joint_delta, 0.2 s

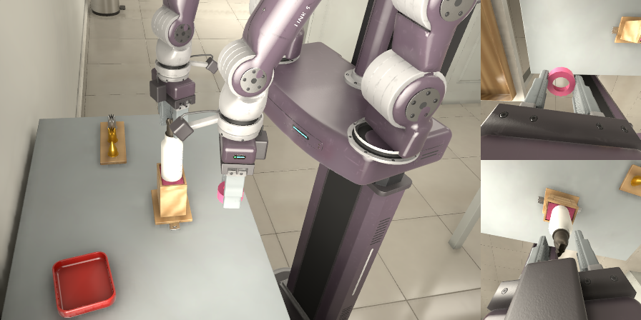R joints -9 7 37 119 0 18 0, 325 -146 246, -1 0 -100, 17 -99 0, 46. L joints -10 2 30 119 -1 29 166, 338 143 299, 0 1 -100, -42 -91 -1, 42. Torso joints 826. Base. Camera 638 615 798, -43 -66 -61, -87 48 10

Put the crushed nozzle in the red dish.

R499501501499501499501480 L500500500500500500500490 B500500500
